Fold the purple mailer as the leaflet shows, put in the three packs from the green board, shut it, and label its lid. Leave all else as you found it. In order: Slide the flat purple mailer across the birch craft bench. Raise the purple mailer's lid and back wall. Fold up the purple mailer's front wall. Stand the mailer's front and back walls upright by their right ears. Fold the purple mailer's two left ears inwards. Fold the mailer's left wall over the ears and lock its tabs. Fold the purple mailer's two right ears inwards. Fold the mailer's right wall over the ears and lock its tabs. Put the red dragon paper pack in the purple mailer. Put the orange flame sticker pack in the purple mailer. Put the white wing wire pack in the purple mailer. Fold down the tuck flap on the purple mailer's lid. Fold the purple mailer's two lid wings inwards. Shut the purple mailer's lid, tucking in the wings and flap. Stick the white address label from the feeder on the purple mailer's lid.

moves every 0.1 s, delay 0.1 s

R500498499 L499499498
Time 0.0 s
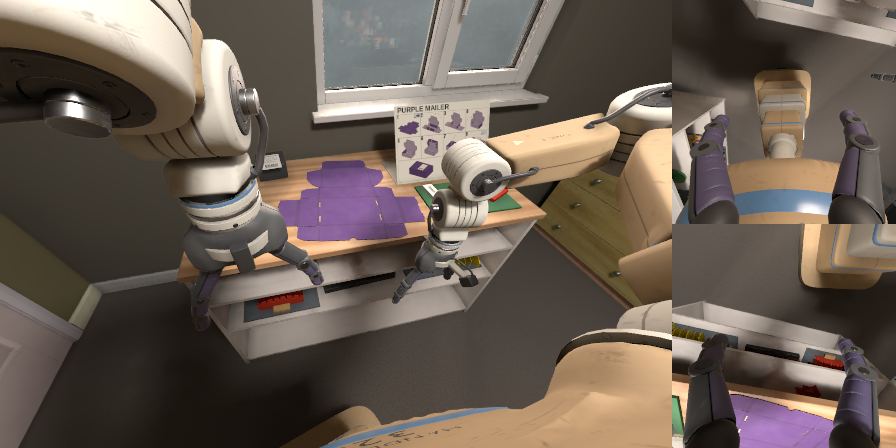C544 R551625327500600500409500458126t500426646i500574647e598532323 L477573290500600500591500542126t500575646i500426647e435493255 E475544

B502498499
B507493496
R499499499 B515485492
B522477487
B529471484
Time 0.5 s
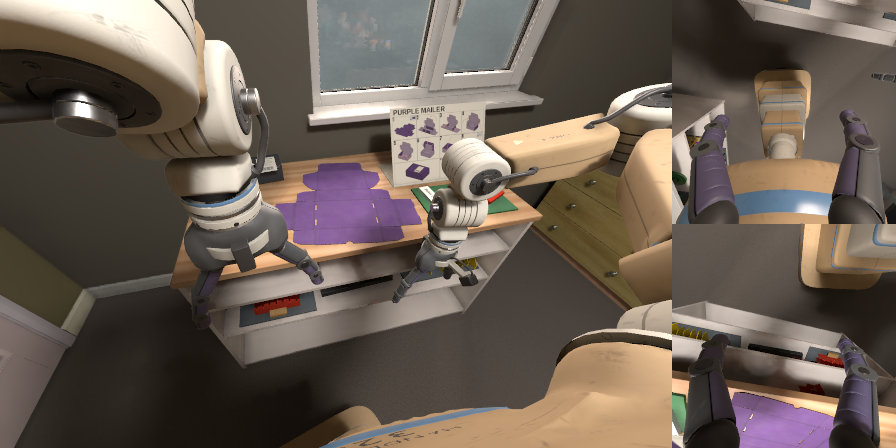C544 R551625328500600500409500458126t500426646i500574647e598532323 L478573291500600500591500542126t500575646i500426647e435493255 E475544

B535465480
B538461478
B542457476
B544454475
B544454475
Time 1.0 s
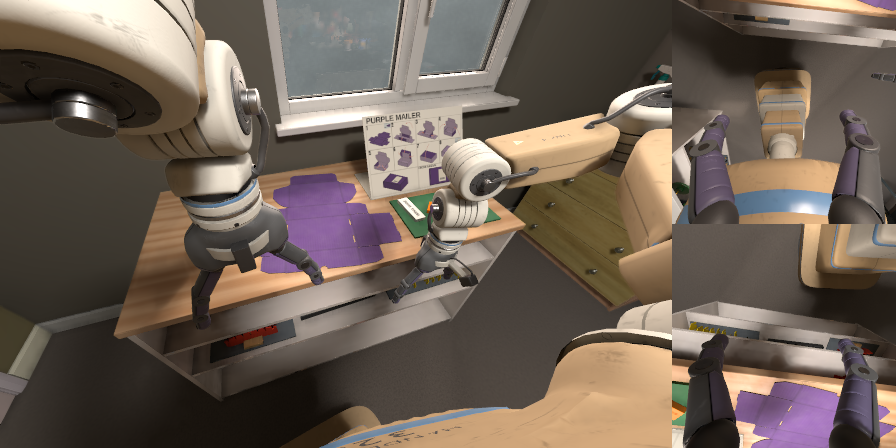C544 R551625328500600500409500458126t500426646i500574647e597532321 L478573291500600500591500542126t500575646i500426647e434493252 E475544

B543456476
B541458477
B538461478
B533466481
L500499498 B527473485
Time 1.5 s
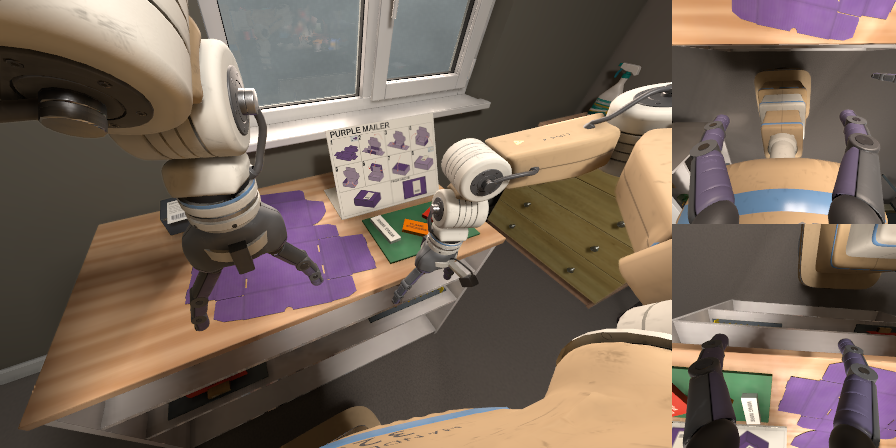C544 R551625327500600500409500458126t500426646i500574647e597532321 L477573290500600500591500542126t500575646i500426647e433492252 E475544

B521479488
B514486492
B506494497
hold
hold
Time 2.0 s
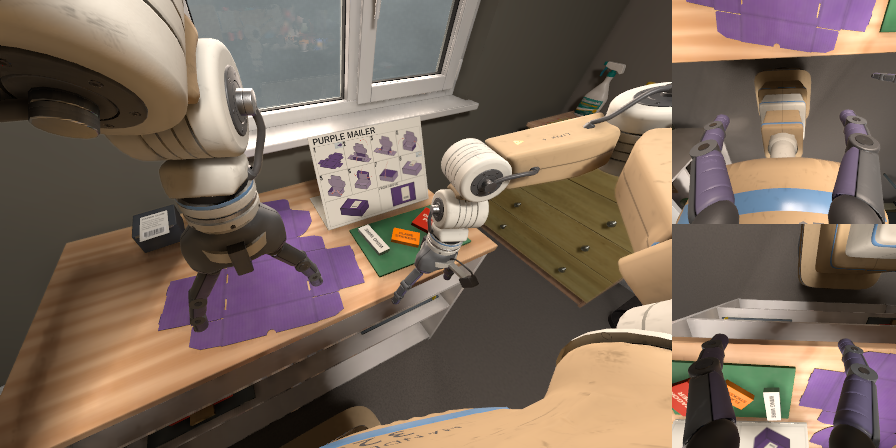C544 R551625327500600500409500458126t500426646i500574647e598532322 L477573290500600500591500542126t500575646i500426647e434492254 E475544

hold
hold
hold
hold
hold
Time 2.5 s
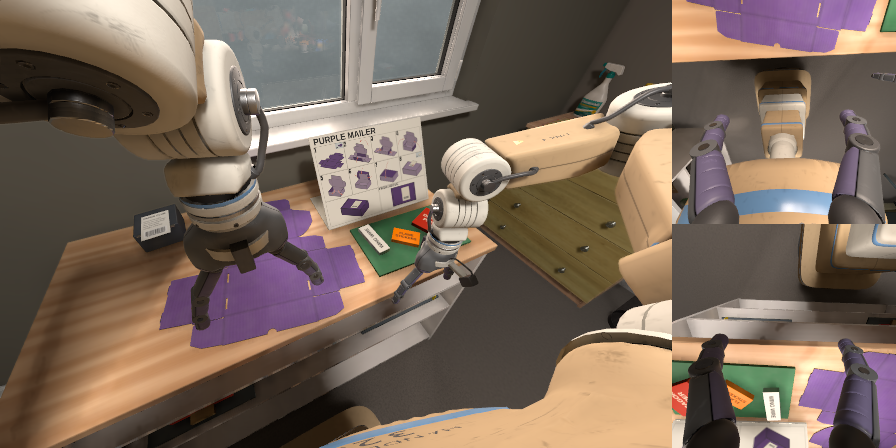C544 R551625327500600500409500458126t500426646i500574647e598532323 L477573290500600500591500542126t500575646i500426647e435493255 E475544

E501500
E516504
E544511
E573519
E588523
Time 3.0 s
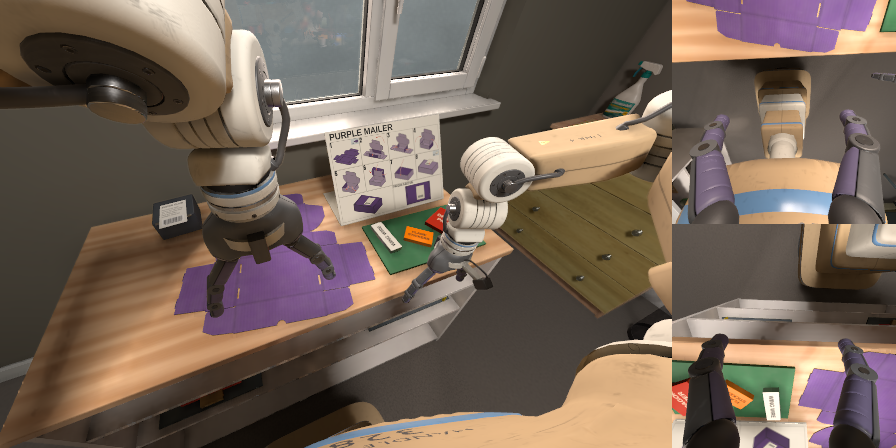C545 R560625322500600500406500467126t500426646i500574647e607532313 L483572293500600500594500533126t500575646i500426647e437492262 E481545

E582521
E555514
hold
hold
hold
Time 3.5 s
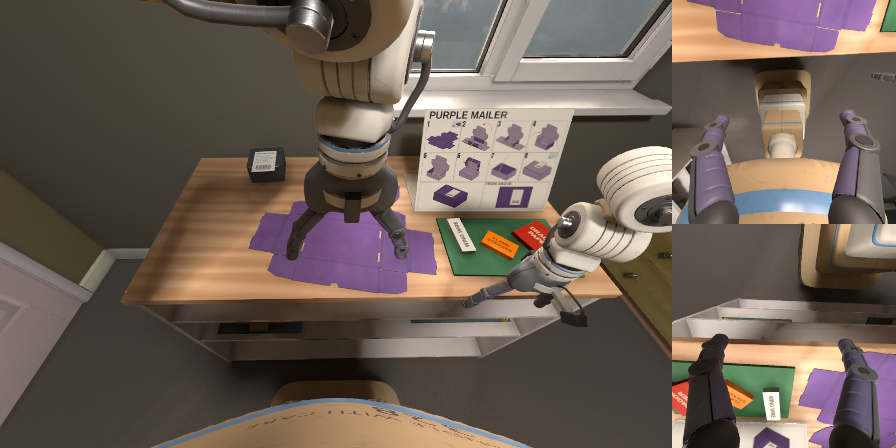C550 R587623299500600500400500499126t500426646i500574647e628530276 L505571296500600500600500501126t500575646i500426647e451490282 E500550

hold
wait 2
R492493510504500501500t500505500i500494500 L493503511504501499500t500495500i500506500
R485487522509500502500t500512500i500488500 L487507525507502498500t500488500i500512500
R479482532512499502500t500512500i500489500 L481509536510503497500t500488500i500512500
R476481536513499502500t500510499i500490499 L479510540512504496500t500490500i500511500
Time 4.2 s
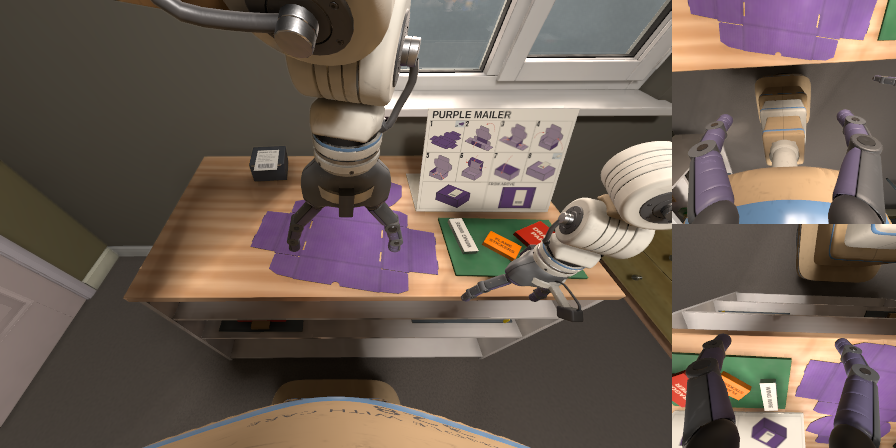C550 R585621304498600506400498500119t500431646i500567647e627529276 L503572302501600505600499499119t500569646i500433647e449491284 E500550

R475480537514500502500t500507500i500489500 L479511541513504496500t500493500i500511500
R475479537515500503500t500505500i500489500 L479511542513504496500t500495500i500511500
R475479538516499503500t500505500i500488500e487492511 L479511542513504496500t500495500i500511500
R476480538515499503500t500506500i500489500 L479511542513504496500t500494500i500511500
R476480537515499503500t500507500i500489500 L478511542513503496500t500493500i500511500
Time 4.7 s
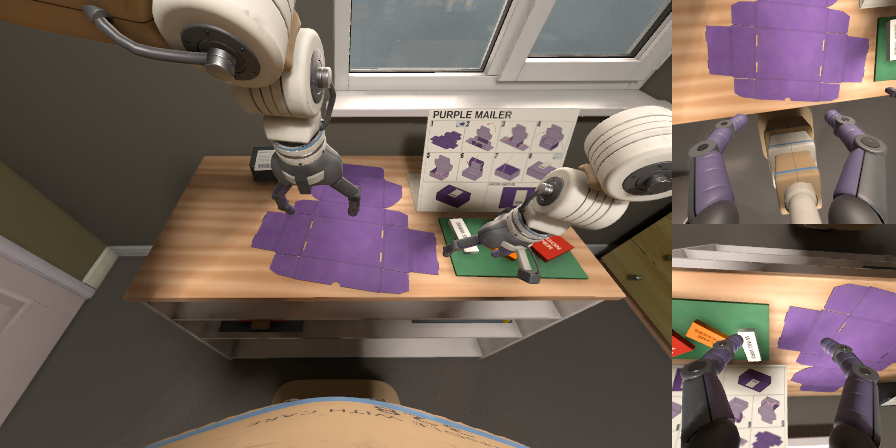C550 R572611324494595531400494498089t500444646i500550647e621525282 L493578325509596526599493490089t500556646i500450647e437494289 E500550

R475480538515500503500t500508500i500495500 L478512543514503496500t500492500i500510500
R475480537515500503500t500508500i500495500 L479512542513504496500t500492500i500505500
R475480538515499503500t500508500i500496500 L479512543513504496500t500492500i500503500
R475481537515499503500t500508500 L479511542514504496500t500492500
R476481536515499502500t500502500i500491499e483500512 L479511542514504496500t500500499i500508499
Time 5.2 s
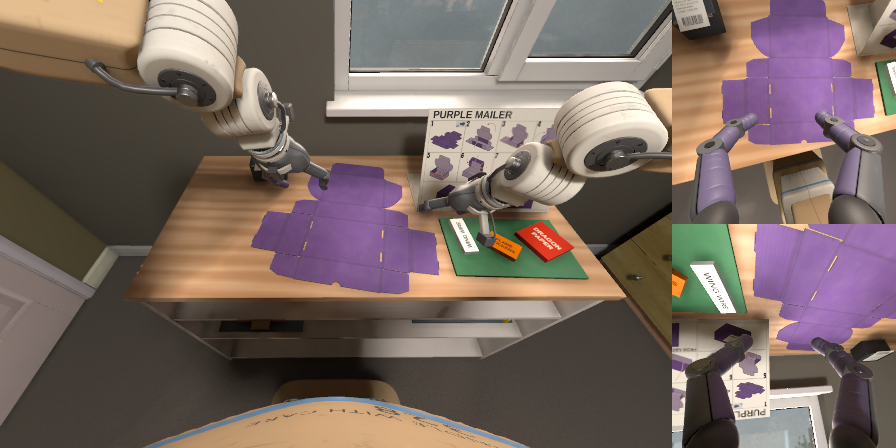C550 R560601346489583554401490494067t500456646i500540647e614524288 L482585348518587546598489482066t500544646i500461647e425502294 E500550

R478482532514499502500t500513498i500476495 L479511542513504495500t500488498i500523495e479522507
R482485526511500502500t500506499i500493499 L479511541513504495500t500494499i500507499
R490491515507500502500t500500501i500508501 L481510538512503496500t500499500i500493501
R496496505t500495501 L485508532510502497500t500504501e483530506
R500498499 L492503518506502498500
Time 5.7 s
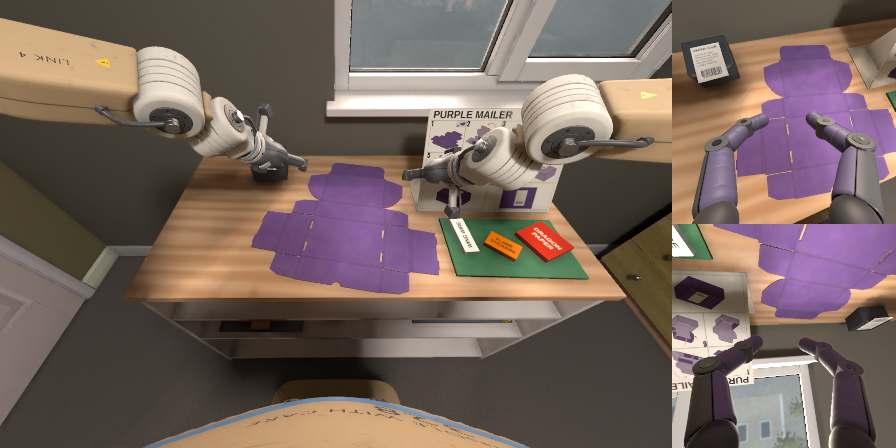C550 R550593362486570570401488492046t500466646i500528646e608524292 L472592371527574562595488473046t500535645i500472646e414513297 E500550

L497500505503501499500i500496500
Ri500501500
hold
hold
hold
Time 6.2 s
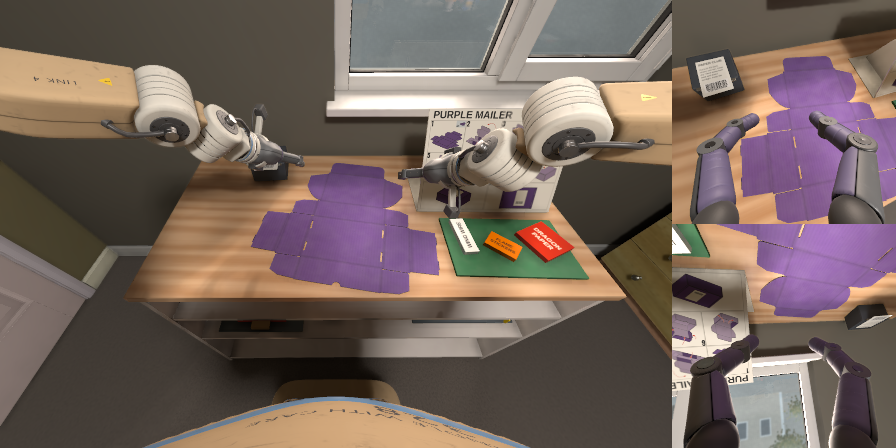C550 R550593362485570570401488491058t500462646i500537647e608525292 L470593376529569566595488471059t500538646i500463647e410519298 E500550

R499498498 L500498498
R499497498 L500497497
hold
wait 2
R500501498e500506501 L500500499
R500506498e502522502 L500506499e499514502
